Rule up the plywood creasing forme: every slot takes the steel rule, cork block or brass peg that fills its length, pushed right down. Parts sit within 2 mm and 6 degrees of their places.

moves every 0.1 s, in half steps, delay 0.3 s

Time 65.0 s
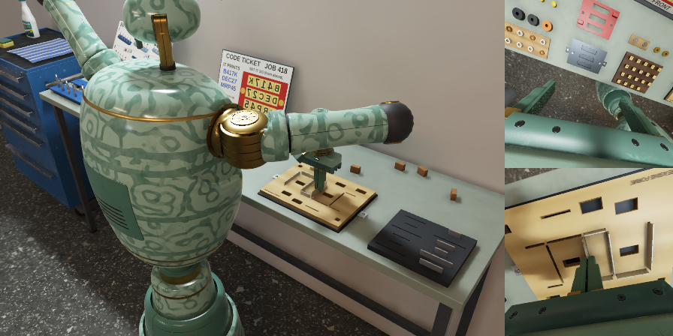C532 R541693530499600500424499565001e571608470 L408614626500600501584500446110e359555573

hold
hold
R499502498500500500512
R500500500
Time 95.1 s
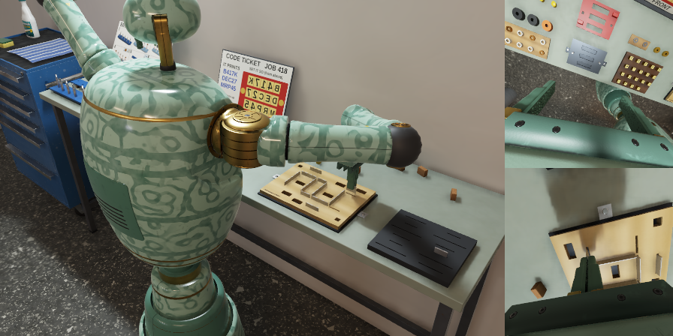C532 R564689526499600501435500424001e572614455 L408614626500600501584500446110e359555573

R500508500
R500510500
R500512500
R499512498
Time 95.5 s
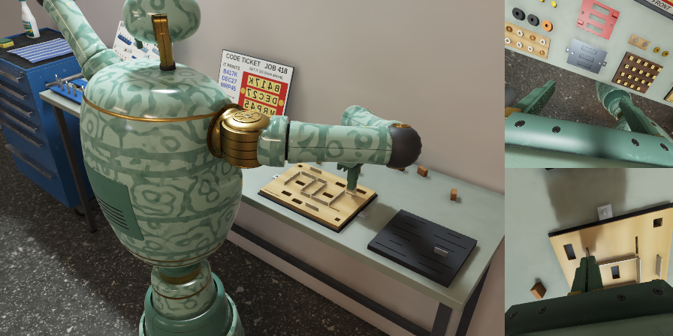C532 R564689525499600501435500424001e572614455 L408614626500600501584500446110e359555573

R499510498
R500508500
R500510500
R500510500
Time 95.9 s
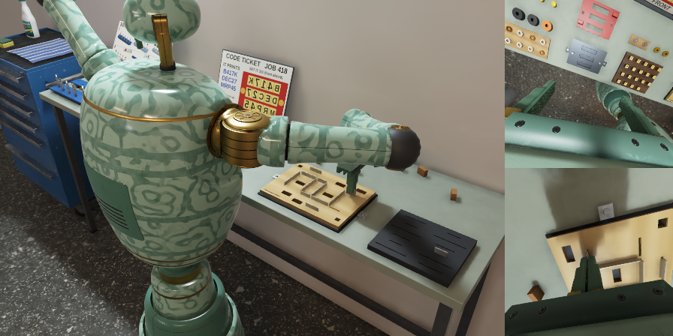C532 R564692525499600501435500424001e571615455 L408614626500600501584500446110e359555573

R499510498
hold
hold
R500500500500500500512
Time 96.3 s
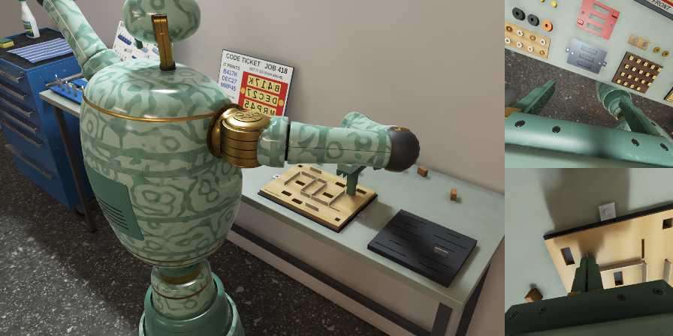C532 R564694525499600501435500424001e571617456 L408614626500600501584500446110e359555573

R500498500
hold
R499496498
R499494498
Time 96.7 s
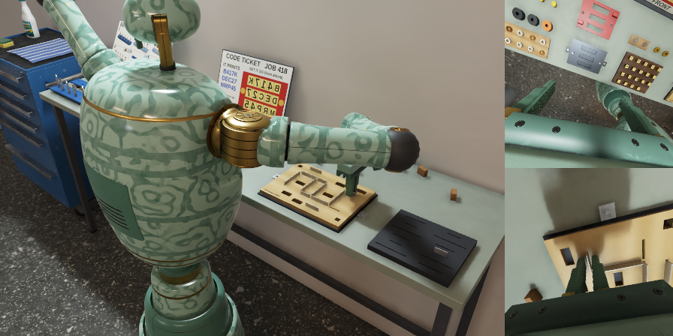C532 R564694525499600501435500424013e571617456 L408614626500600501584500446110e359555573

R502492499
R502486499
R504480495
R514476479
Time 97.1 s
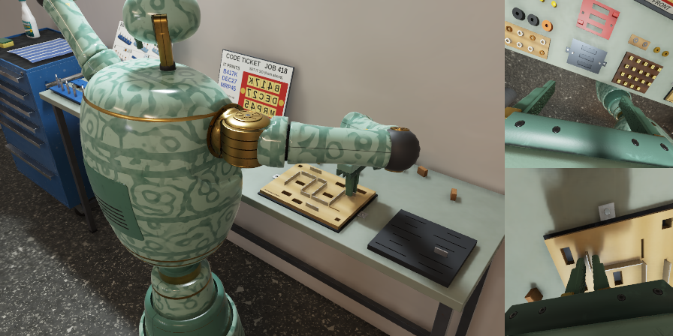C532 R564693525499600501435500424013e571616455 L408614626500600501584500446110e359555573

R528474458500500500507
R545476435
R560480414
R568486402
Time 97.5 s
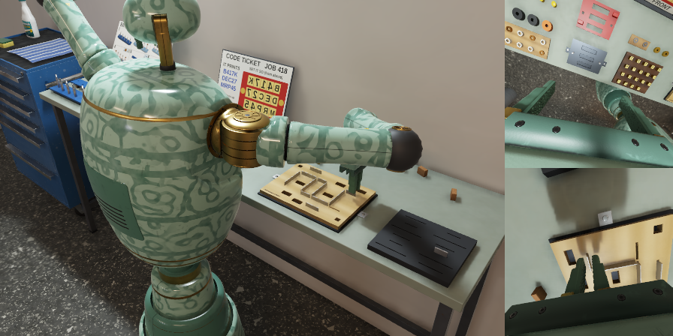C532 R568688521499600501435500424020e571614450 L408614626500600501584500446110e359555573

R571492399
R571496399
R570498398
R570500398
